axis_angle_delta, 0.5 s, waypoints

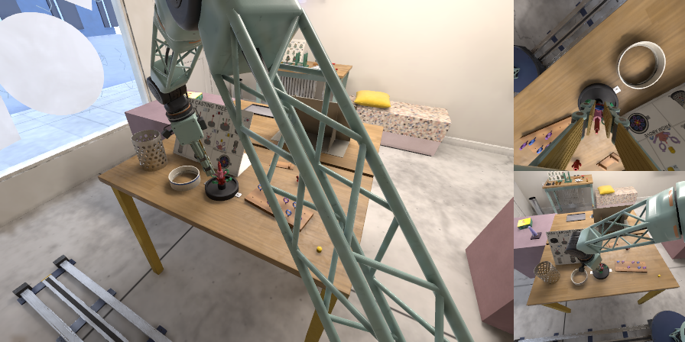R 797 417 124, 10 -23 -97, 95 33 2, 21. Base. Camera 67 212 651, 80 1 -59, 2 -100 0

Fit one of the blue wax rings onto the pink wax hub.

position: 0.1 -0.3 -0.3; rotation: 0.92 0.38 0.01 0.1; gripper: 3.6
base: 0.0 0.0 0.0
